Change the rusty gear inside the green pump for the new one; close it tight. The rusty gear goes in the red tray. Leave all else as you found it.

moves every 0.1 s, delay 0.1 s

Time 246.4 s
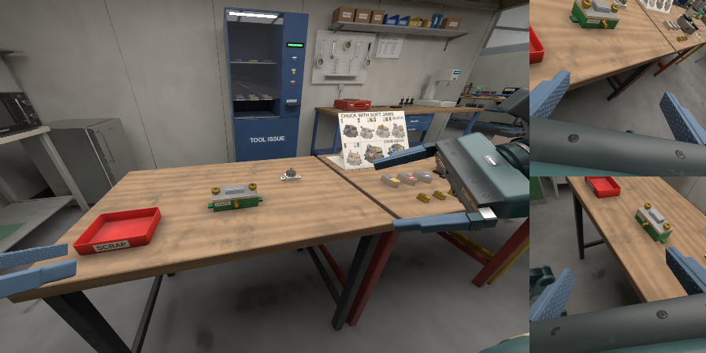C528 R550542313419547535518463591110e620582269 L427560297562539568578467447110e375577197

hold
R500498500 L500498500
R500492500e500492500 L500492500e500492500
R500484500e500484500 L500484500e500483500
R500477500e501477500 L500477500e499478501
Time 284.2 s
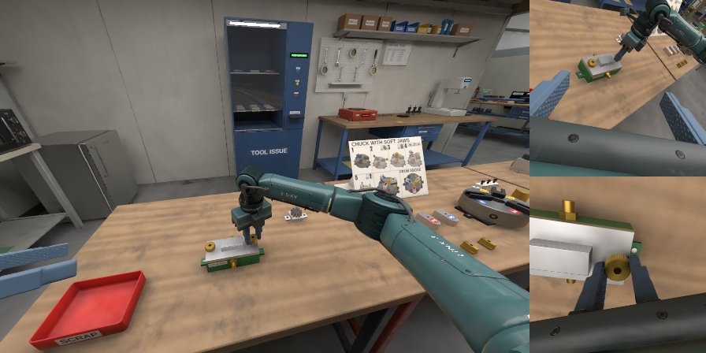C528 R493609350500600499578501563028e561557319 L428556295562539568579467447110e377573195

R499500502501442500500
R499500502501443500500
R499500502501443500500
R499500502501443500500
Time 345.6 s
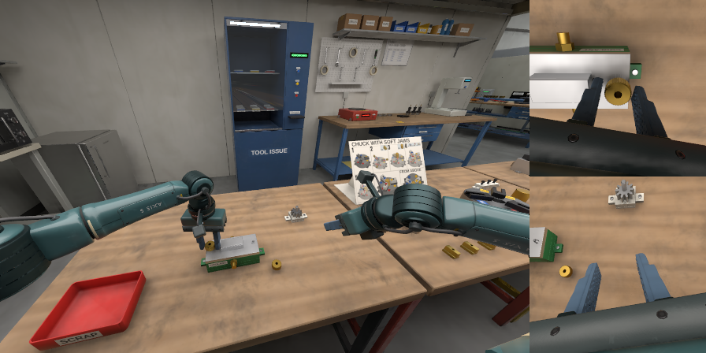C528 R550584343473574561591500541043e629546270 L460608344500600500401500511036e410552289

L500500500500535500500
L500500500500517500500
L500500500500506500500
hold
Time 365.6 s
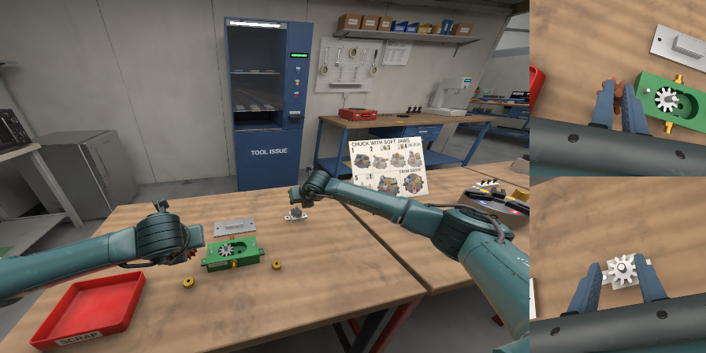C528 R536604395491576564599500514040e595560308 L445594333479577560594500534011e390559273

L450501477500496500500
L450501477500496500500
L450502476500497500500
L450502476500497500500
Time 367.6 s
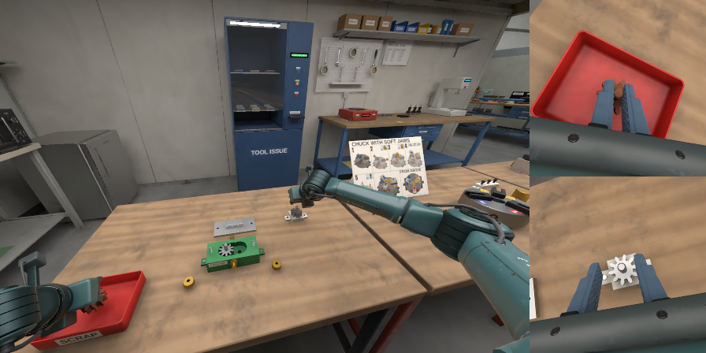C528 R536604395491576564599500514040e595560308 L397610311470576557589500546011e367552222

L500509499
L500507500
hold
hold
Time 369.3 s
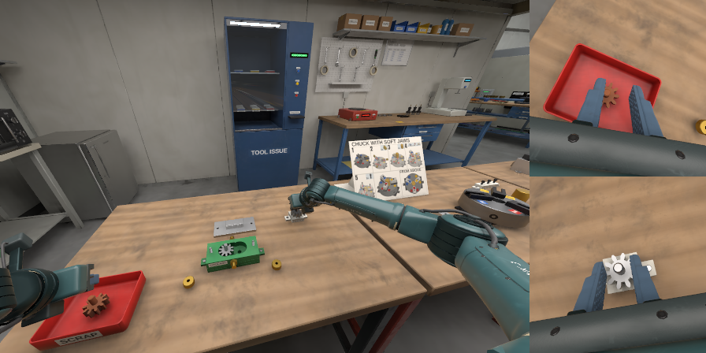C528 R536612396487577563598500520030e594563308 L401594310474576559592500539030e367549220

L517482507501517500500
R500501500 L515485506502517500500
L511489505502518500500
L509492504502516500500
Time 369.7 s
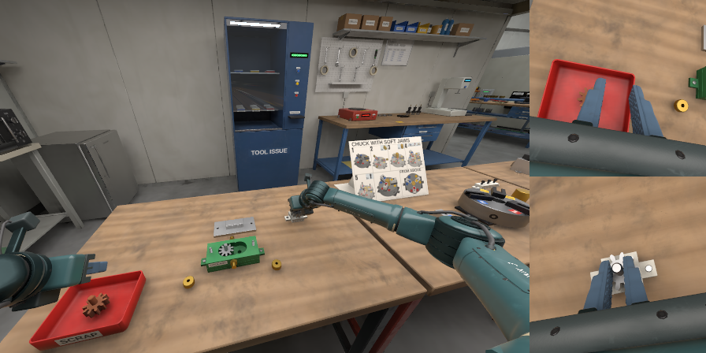C528 R536614397487577563598500520012e594564308 L408586312489575565599500516030e367547218

L505496502501510500500
R500499500
R500494500
R500489500 L500500500
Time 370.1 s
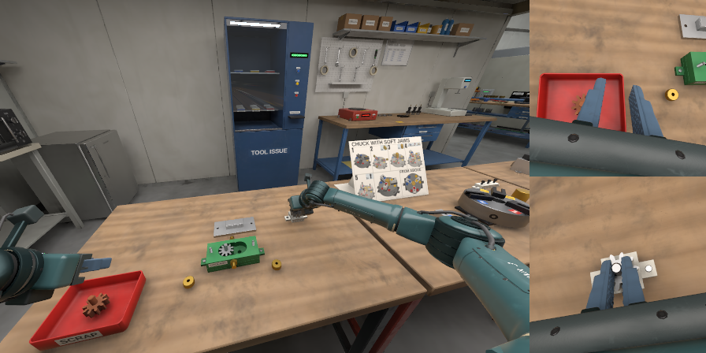C528 R536614397487577563598500520011e594564308 L410584313500574567600501500030e367546216

R500482500
R500478500
R499470499
R496465496
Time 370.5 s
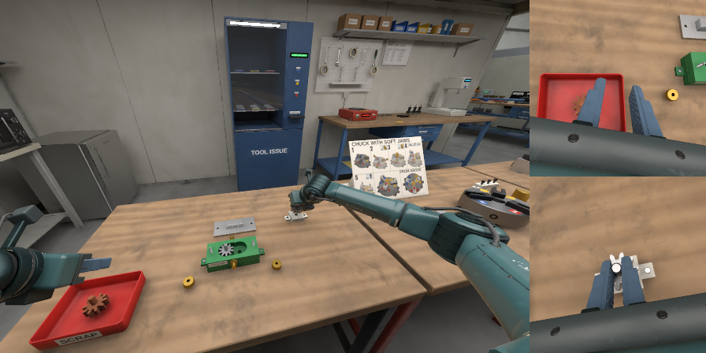C528 R535607397487577563598500520011e595562308 L410584313500574567600501500030e367546216

R484469486
R473480476e495491505
R465491470
R462498467500499500500
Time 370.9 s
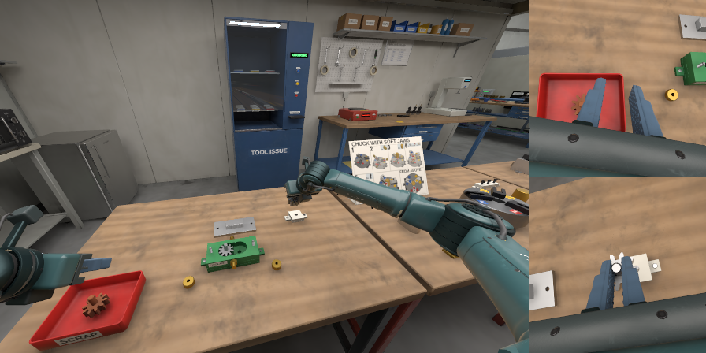C528 R529595391487577563598500520011e594557309 L410584313500574567600501500030e367546216

R461501465
R461501466
R461501466
R461501466
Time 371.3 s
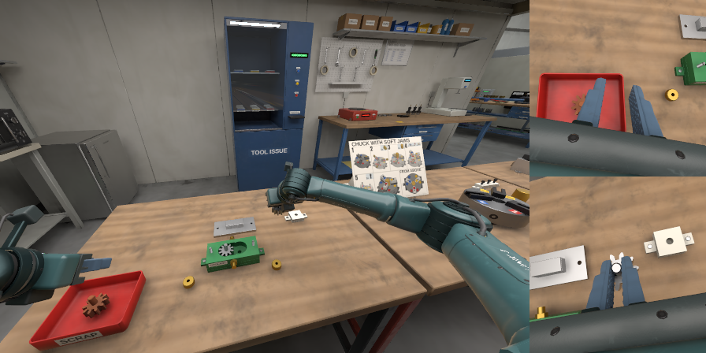C528 R512595377487577563598500520011e588559312 L410584313500574567600501500030e367546216

R461500466e472500510
R461500466e469502509
R463500467e467502508
R465502469e468504506
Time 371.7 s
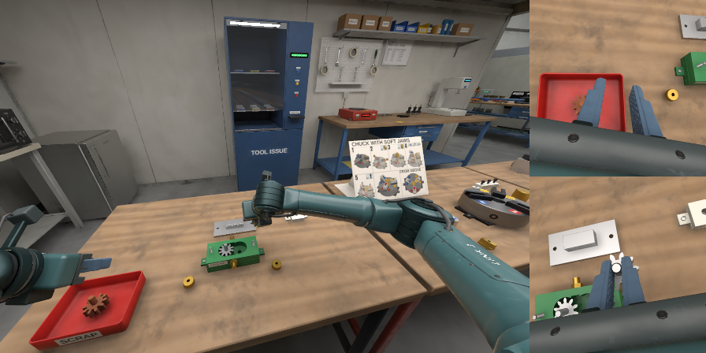C528 R495595362487576563598500520011e576560316 L410584313500574567600501500030e367546216

R472505475
R480509482
R489515490
R495519495
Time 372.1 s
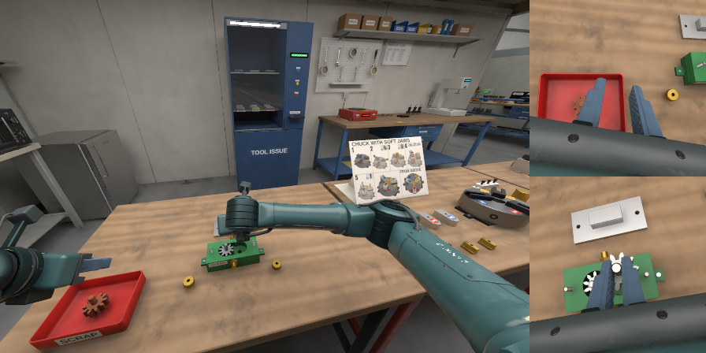C528 R483597351487577563598500520011e565562318 L410584313500574567600500500030e367546216

R498519498
R500516500
R500509500
R500502500
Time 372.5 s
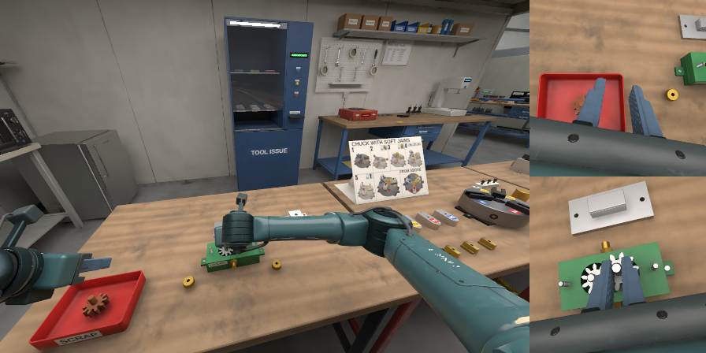C528 R481605350487577563598500520011e564567317 L410584313500574567600500500030e367546216

R500499500
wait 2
R500501500
R500503500500501500500
R501504500
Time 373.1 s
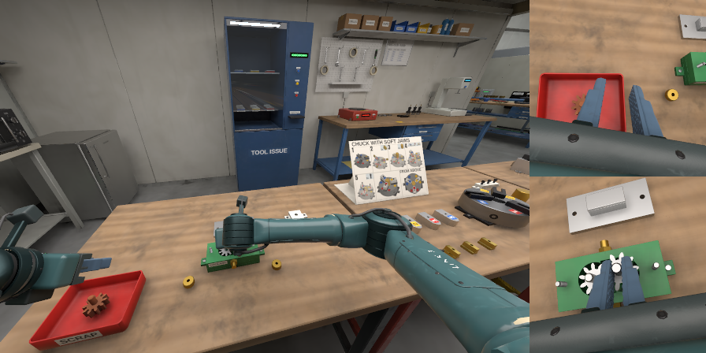C528 R481606350487577563598500520011e564567317 L410584313500574567600500500030e367546216

R500504500
R500504500
R500504499
hold
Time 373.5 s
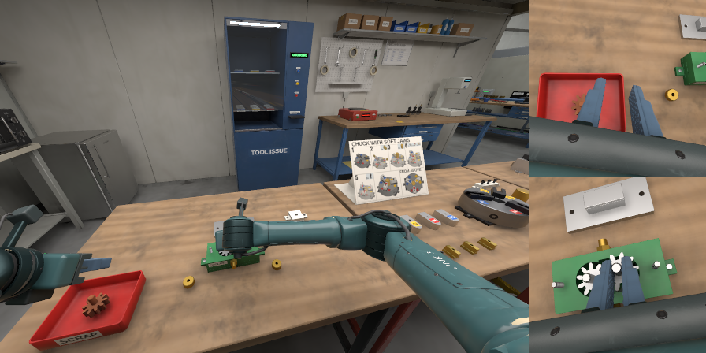C528 R481608350487577563598500519011e563568316 L410584313500574567600500500030e367546216

R500500500
hold
hold
R500503500
R500508500
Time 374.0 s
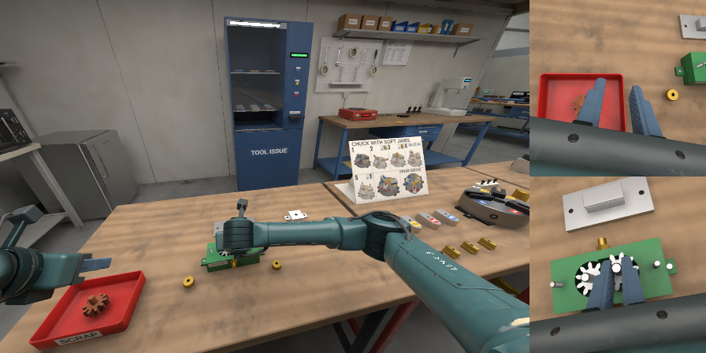C528 R481609350487577563598500519011e564568316 L410584313500574567600500500030e367546216

R500510500
R500509500
R500505500
hold
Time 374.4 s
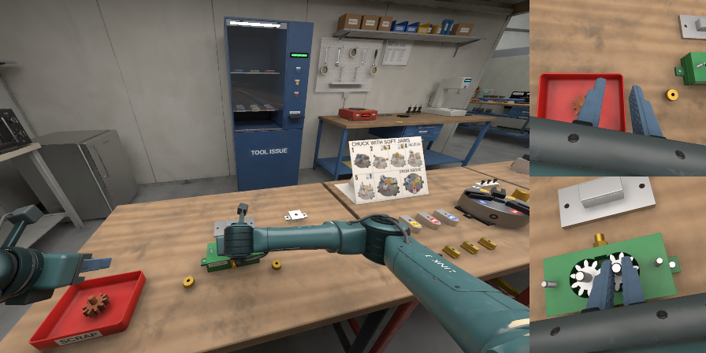C528 R481613350487577563598500519011e564570316 L410584313500574567600501500030e367546216

hold
R500502500499500500517
hold
hold
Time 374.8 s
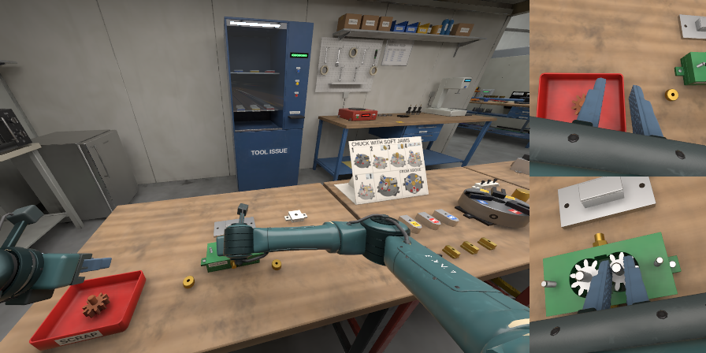C528 R481613350487577563598500520020e564570316 L410584313500574567600500500030e367546216

R501501500500500499500
R501496500
R501485498
R500474499
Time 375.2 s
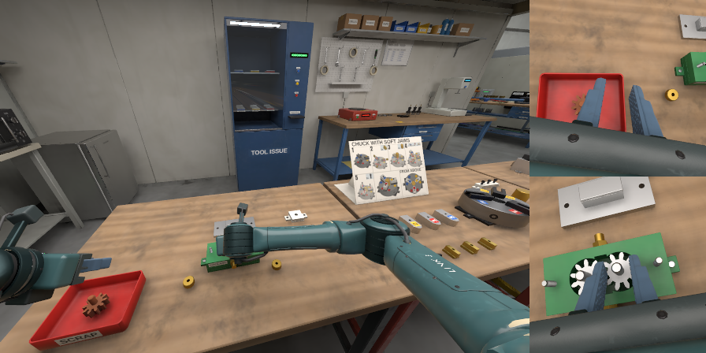C528 R482612350488577563598499520028e563570316 L410584313500574567600500500030e367546216

R499470502
R496473512
R493478525
R490484537
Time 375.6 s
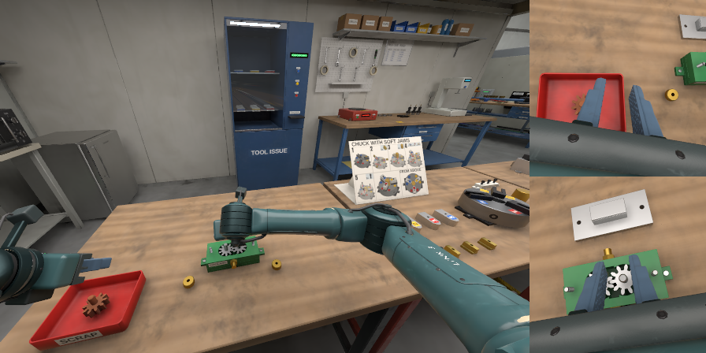C528 R480600353488577563598500520028e563565317 L410584313500574567600501500030e367546216

R488488545
R487496547
R487507546
R490519537501500501540
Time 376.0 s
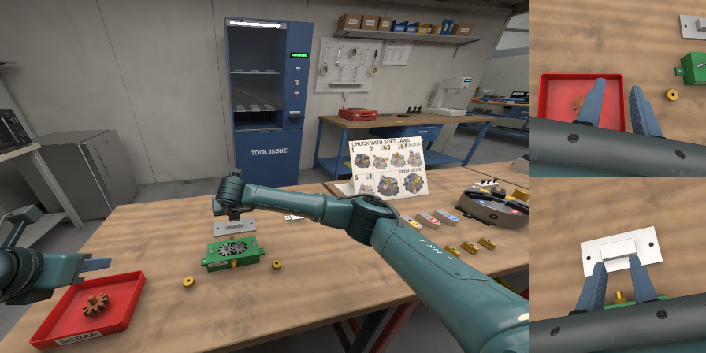C528 R476597372488577562598500519028e556560319 L410584313500574567600501500030e367546216

R494529521501500501540
R498531509501500500540
R499525502501500500540
R499516500500500500540
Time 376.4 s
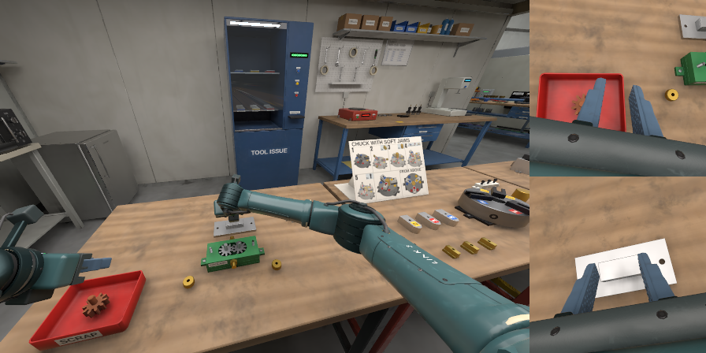C528 R473608380488577563598500519053e550564318 L410584313500574567600501500030e367546216

R500507500500500500533
hold
hold
hold
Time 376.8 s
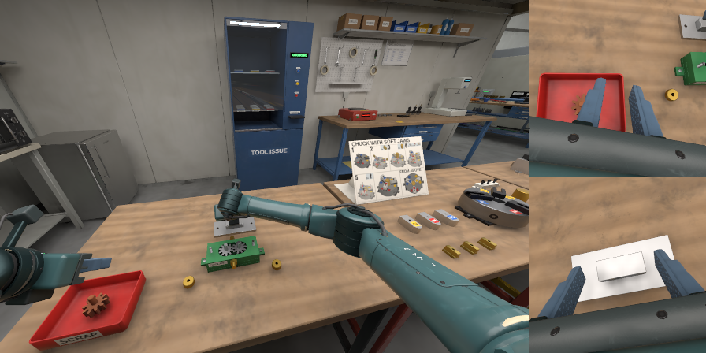C528 R473611380488577563598500519089e549566317 L410584313500574567600500500030e367546216

R500510502500500500494
R499520504
R499521504
R499515503
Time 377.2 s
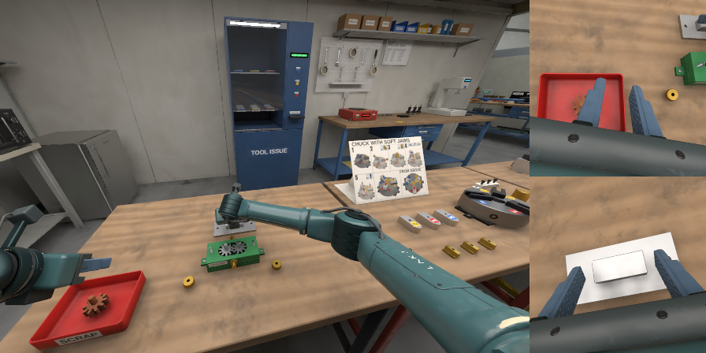C528 R473616381488577563598500519084e549568316 L410584313500574567600500500030e367546216

R499511502
R499508502
R500505502
hold
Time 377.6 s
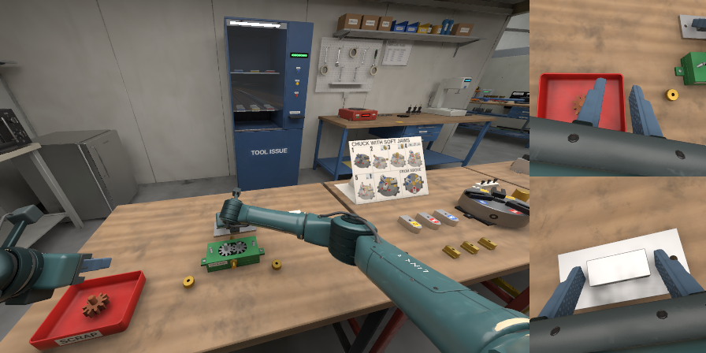C528 R473621382488577563598500519084e547570315 L410584313500574567600500500030e367546216

hold
R500499500500500500460
R500499500500500500460
R500499500500500500460
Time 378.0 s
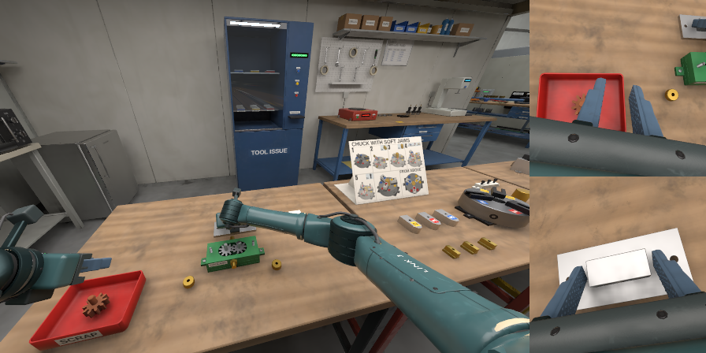C528 R473621382488577563598500519076e547570315 L410584313500574567600500500030e367546216

R500500500500500500460
R500500500500500500490
R500500500500500500490
R500499500500500500490
R500493500
R500485500e502489504
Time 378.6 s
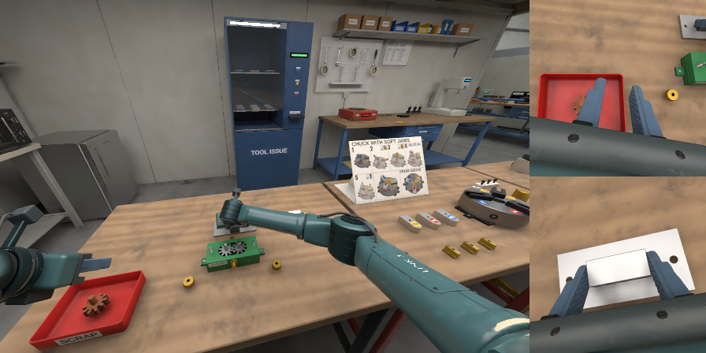C528 R473621382488577563598500519068e547570315 L410584313500574567600500500030e367546216

R500473500e504485505
R500465499
R500461496
R501461491
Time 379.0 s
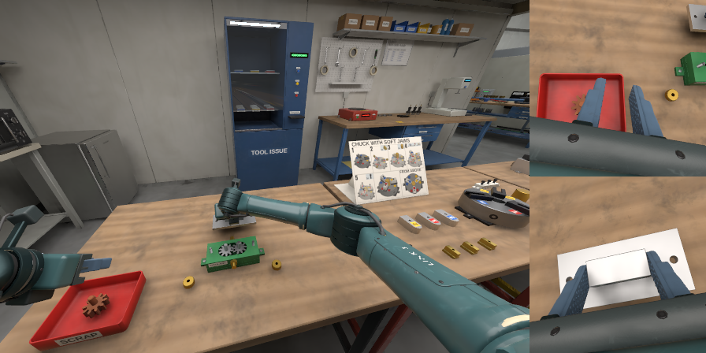C528 R473609382488577563598500519068e548565317 L410584313500574567600501500030e367546216

R503472477
R504485463
R505496455
R505500454
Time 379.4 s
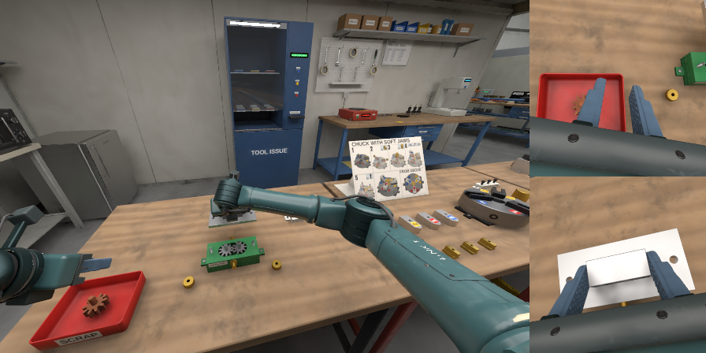C528 R474599370488577563598500519068e553561318 L410584313500574567600500500030e367546216

R505503454
R505503458
R504505468
R502507480
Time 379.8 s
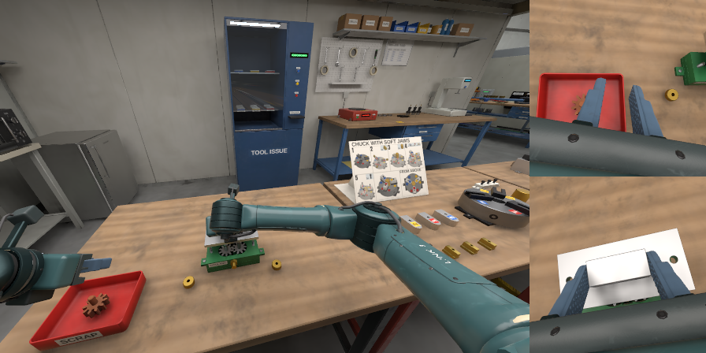C528 R476600352488577563598500520068e558564318 L410584313500574567600500500030e367546216

R500505490
R500502497
R500500499
hold
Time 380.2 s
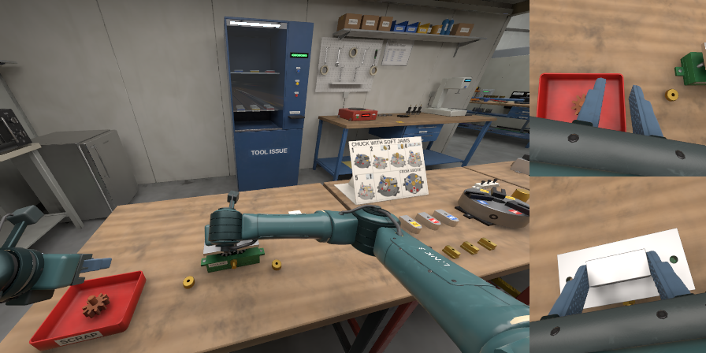C528 R476602348488577563598500519068e558566317 L410584313500574567600500500030e367546216

hold
R500502500
R500505500
R500506500
R500505500
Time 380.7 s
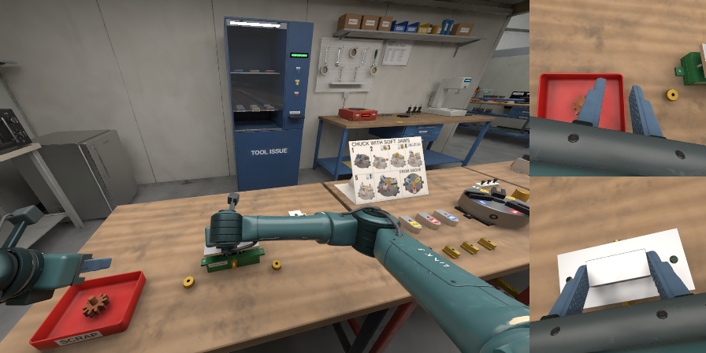C528 R476604348488577563598500519068e558566317 L410584313500574567600500500030e367546216

R500505500
R500506500
R500507500
R500508499
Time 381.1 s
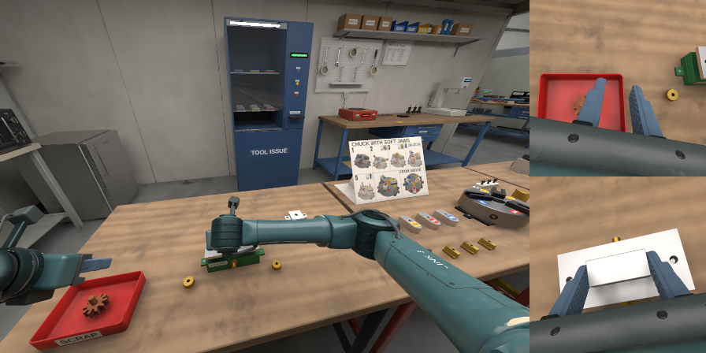C528 R476607349488577563598500519068e558568317 L410584313500574567600500500030e367546216

R500509499
R500508500
R500505500
hold
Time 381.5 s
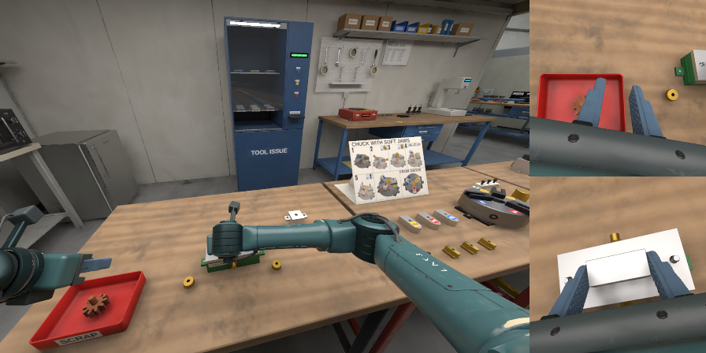C528 R476610349488577563598500519068e558570316 L410584313500574567600501500030e367546216

hold
R500503500500500500516
hold
R500502500
hold
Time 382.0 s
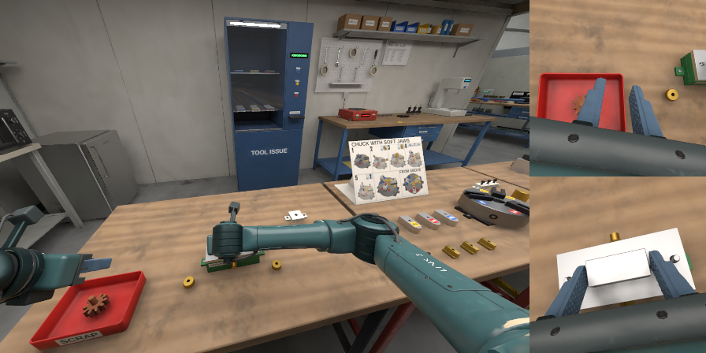C528 R476610349488577563598500519078e558570316 L410584313500574567600501500030e367546216

hold
hold
R501495499
R501483497
R504474496499498500500e505485505
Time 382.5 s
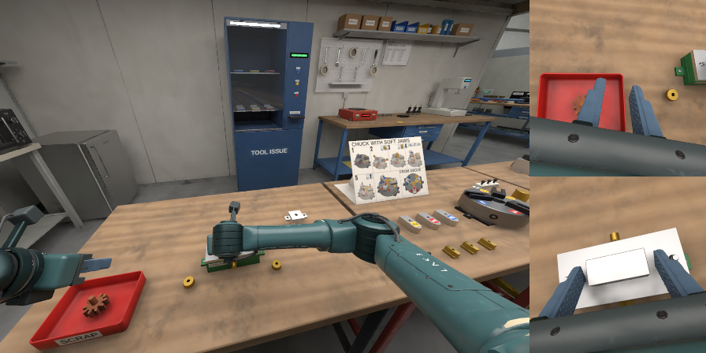C528 R477609348488577563598500519084e558570316 L410584313500574567600500500030e367546216

R510473495498496499500
R515479495496493499500
R517489494494488498500
R519497494492484497500
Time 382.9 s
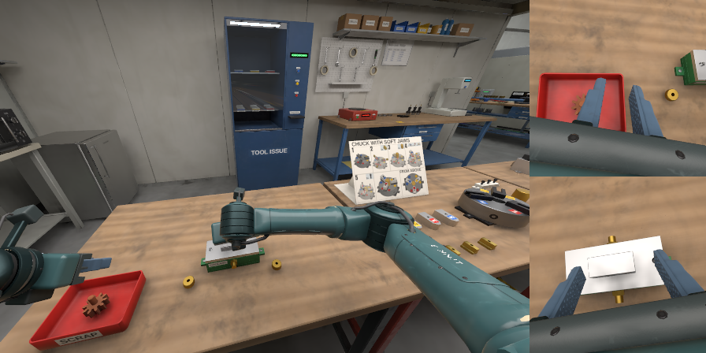C528 R481598346483580558596500528084e563563318 L410584313500574567600500500030e367546216

R521501494491483496500
R522503495492483496500
R522504495492483496500
R522503494492484495500
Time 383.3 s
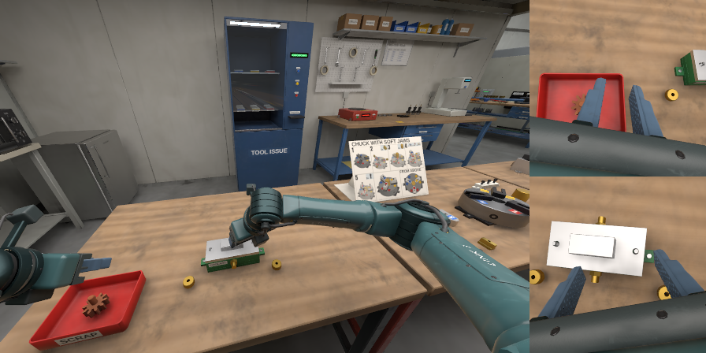C528 R490599343475587543586500551084e577561316 L410584313500574567600500500030e367546216

R523503495493484494500
R523504495494483494500
R523506495494483494500
R521508495494483493500
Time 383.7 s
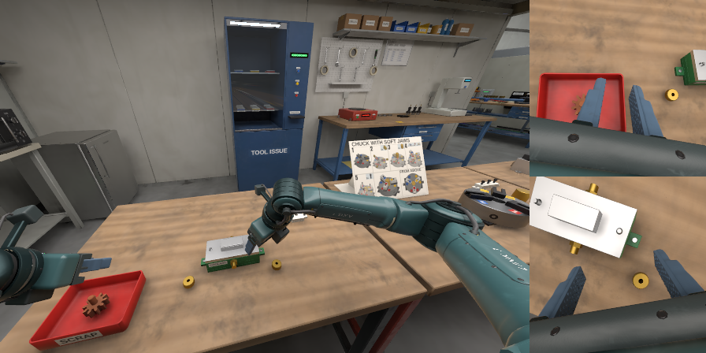C528 R500601341474593527570499571084e587559313 L410584313500574567600500500030e367546216

R519512496494483493500
R516515496495484492460
R513516497495484492500
R509516498496483492500
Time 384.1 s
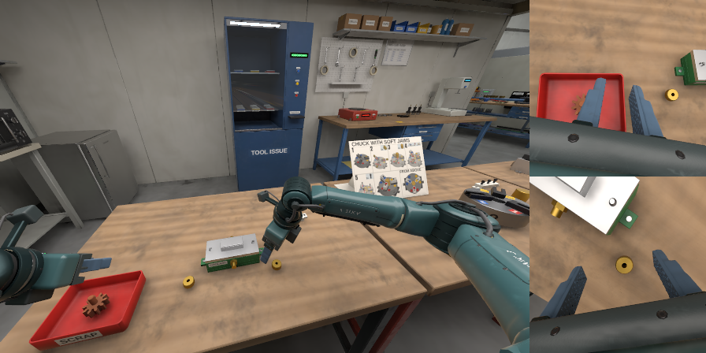C528 R508606339479597513550500586077e591558311 L410584313500574567600501500030e367546216

R506515498496483491500
R504513498497483491500
R502511499498483491500
R502509499498483491500
